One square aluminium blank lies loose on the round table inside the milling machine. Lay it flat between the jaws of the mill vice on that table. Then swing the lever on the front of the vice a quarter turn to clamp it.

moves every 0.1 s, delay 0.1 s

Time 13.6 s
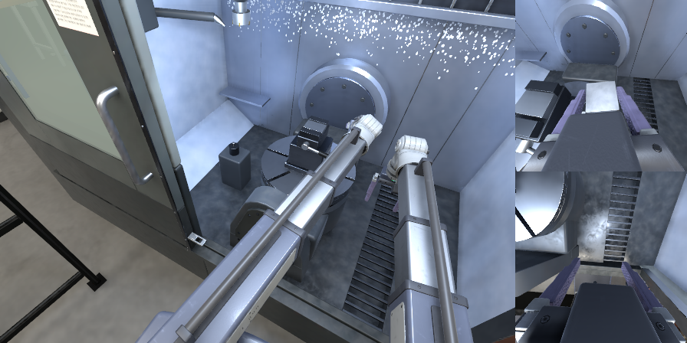C545 R602674387500600500587500451080e594611363 L595647460523558578596500471059e565611391

hold
L499498499
L491496502501502500500
L480494505503504500500
L467494509503506499500
L458495511502508499500
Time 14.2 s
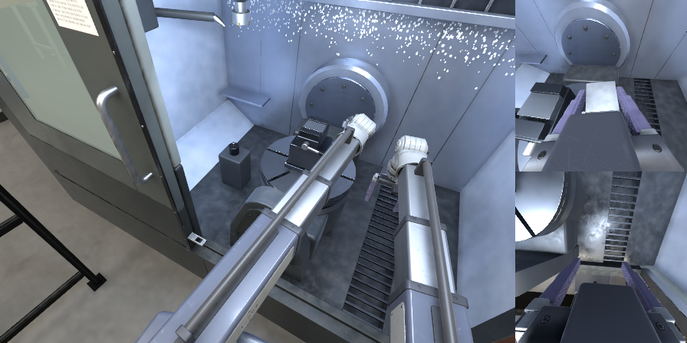C545 R602674387500600500587500451080e594611363 L588646462527556579594500467059e557611392

L453498513500509500500
L452500513499509500500
L454501514499508501500
L457502514498507501500
L465503512498505502500
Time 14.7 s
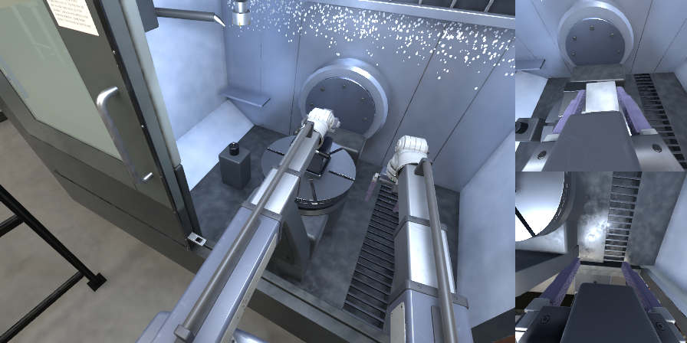C545 R603674387500600500587500451080e594611363 L566647469538557573589500454059e531611400

L474503510498503501500
L485502506
L493500502499501501500
hold
L500498499500500500500
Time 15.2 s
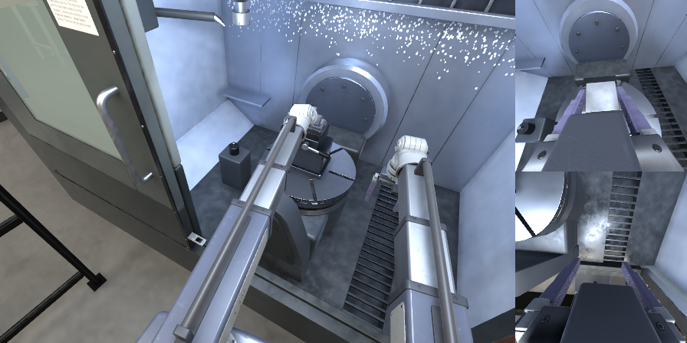C545 R602674387500600500587500451080e594611363 L558648472540559570587500451059e524611404

hold
L500498499
L499500499
L498501500499500501500
L498503500498500501500
L499504499497500501500
L500505499497500501500
L500504499497500502500
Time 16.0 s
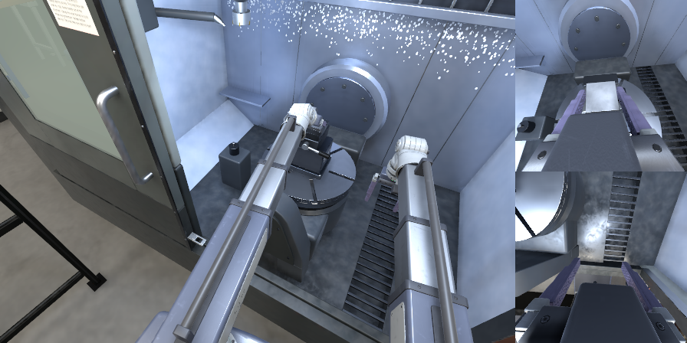C545 R603674387500600500587500451080e594611363 L558650472539562568587500451059e525611406

hold
L500498499500500500500
L500499499
hold
hold
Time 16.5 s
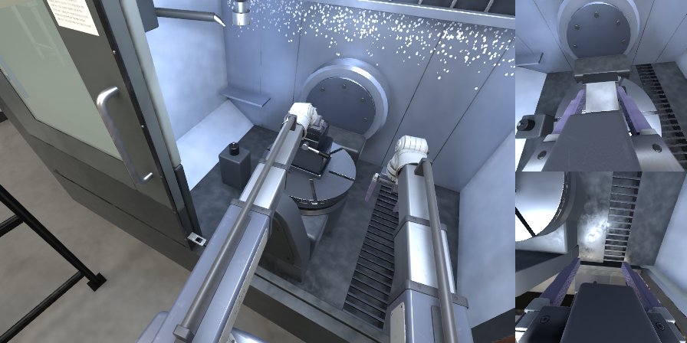C545 R603674387500600500587500451080e594611363 L558651472538563568587500451059e525611407

hold
hold
L500499499500500500513
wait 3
L499498499500500499504
L498490496503498495500
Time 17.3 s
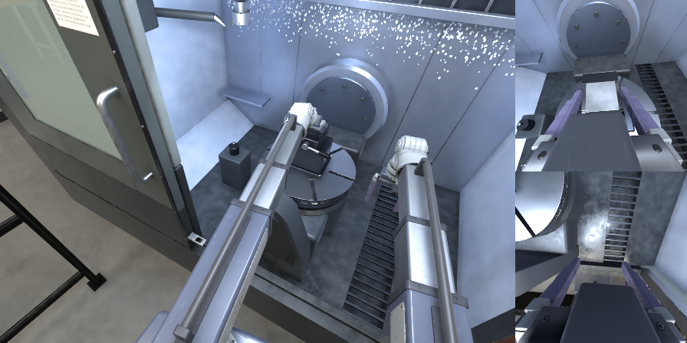C545 R602674387500600500587500451080e594611363 L558651472538563568587500451076e525611406

L496482493506496491500
L495480489504494486500
L495483488500492483500
L495486488497491481500
L496488486496491482500
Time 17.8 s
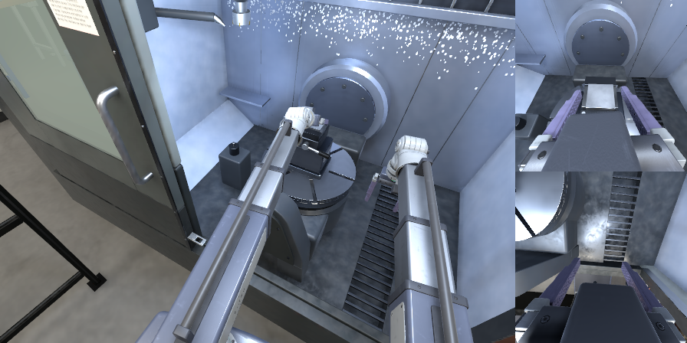C545 R603674387500600500587500451080e594611363 L556644468543552574590483459076e520611398

L496488485496490482500
L496490483495490482500
L497491483494490482500
L497492482493491482500
L498493482493491482500
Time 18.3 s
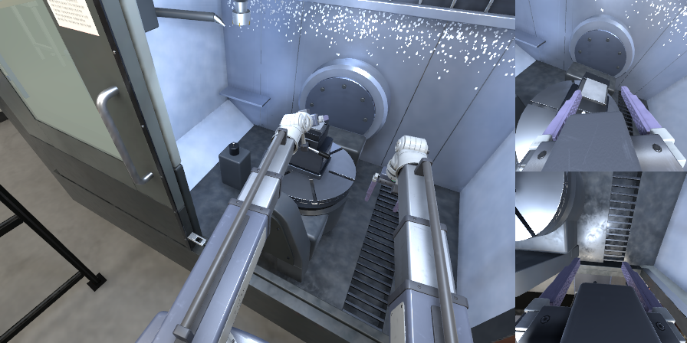C545 R603674387500600500587500451080e594611363 L554639461545545577585452478076e517611388

L499494481493490483495
L500494480493490483500
L501495479493489483489
L502496479492489483500
L504497479492490484492
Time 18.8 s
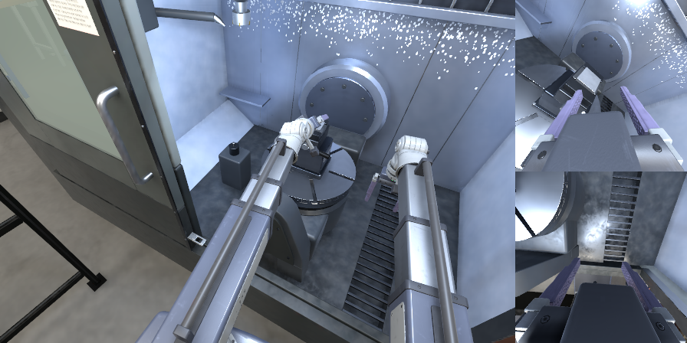C545 R603674387500600500587500451080e594611363 L554637451545542579569427499065e517611377

L505497479492490484500
L507497479492489484495
L509497478492489483500
L510498479492488483495
L512498479492488484500
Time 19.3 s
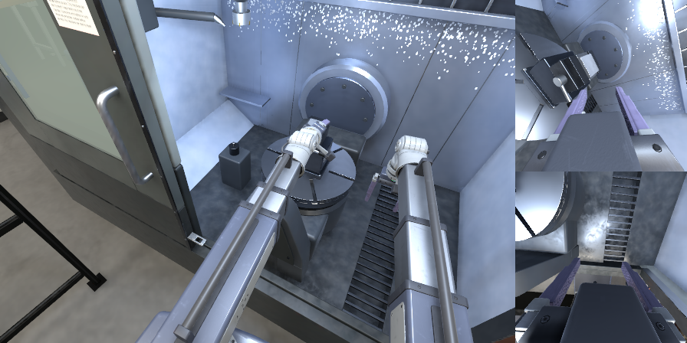C545 R602674387500600500587500451080e594611363 L557636441541540582544413521051e521611366

L512498480493489485500
L508498486496493490500
hold
hold
hold
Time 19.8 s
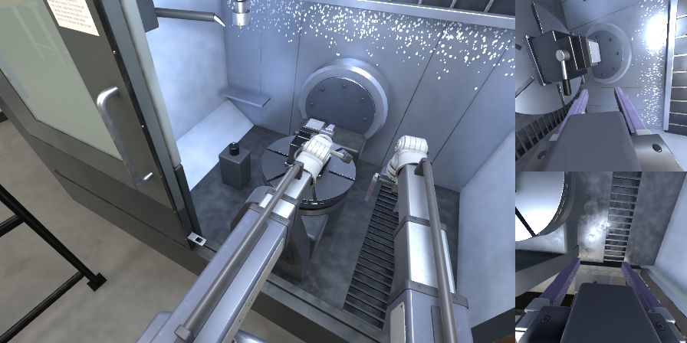C545 R602674387500600500587500451080e594611363 L561636435538540584525409532050e525611361

hold
hold
L500500499
hold
hold
L500499500
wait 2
R500501499 L500501499
R500506499e500507500 L500507499e500507500
R500514500e500515500 L500515499e500515500
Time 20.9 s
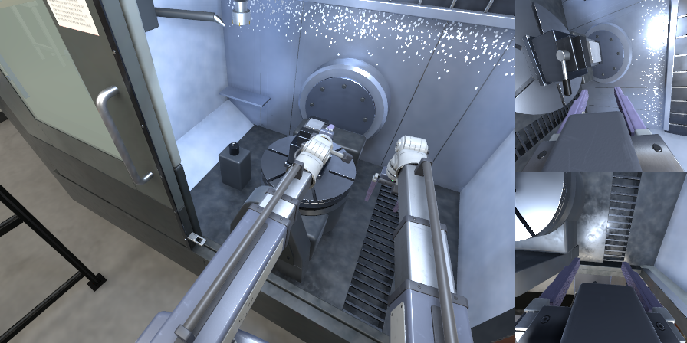C545 R603674387500600500587500451080e594611363 L561636435538540584525409532050e525611361

R500522500e500521500 L500523500e500521501
R500529500e500524500 L500528500e500524502
R500530499e500524500 L500529500500500499500e500524502
R500529499e500524500 L500527499e500524501
R500529499e500524500 L499526499e500524500
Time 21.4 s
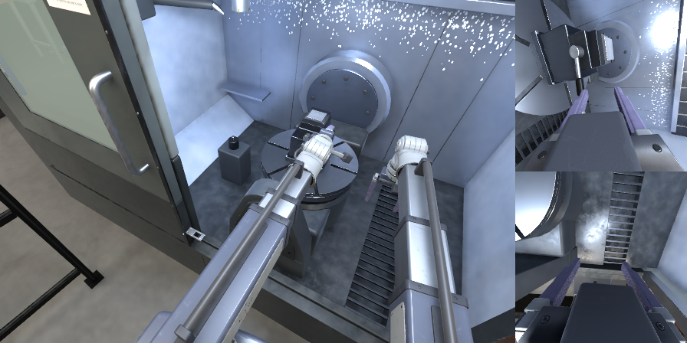C545 R603674387500600500587500451080e594611363 L561637435538542583526409534050e525611361

R500529500e500524500 L500525499e500524500
R500529500e500524500 L500526499e500524500
R500526500e500524500 L500522499e500524499
R500519499e500520500 L500516500e499520499
hold
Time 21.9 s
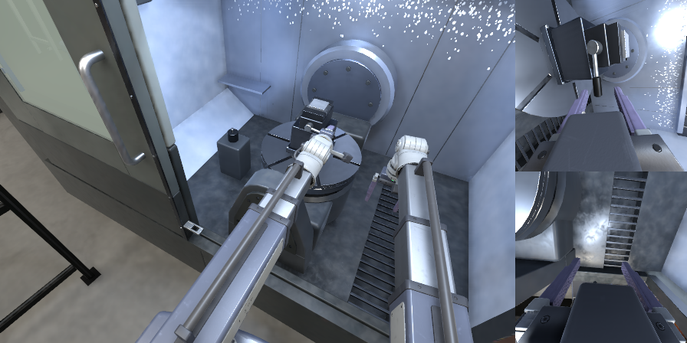C545 R603674387500600500587500451080e594611364 L561637435538540583525409533050e525611361

hold
hold
hold
hold
L503504508498500502489
L506509516496500503482
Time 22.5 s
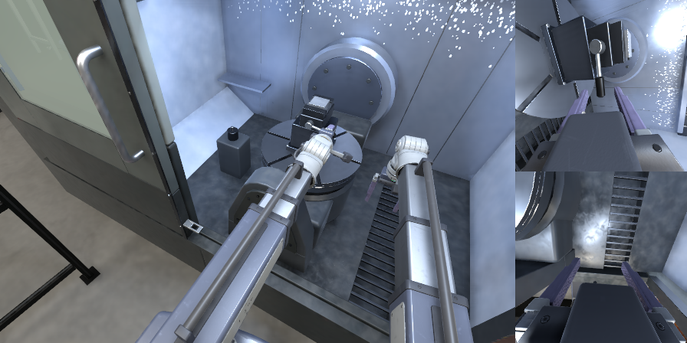C545 R603674387500600500587500451080e594611363 L561637435538540583525409533050e525611362

L508510519496500503500
L507509515496500503500
L504505508
hold
hold
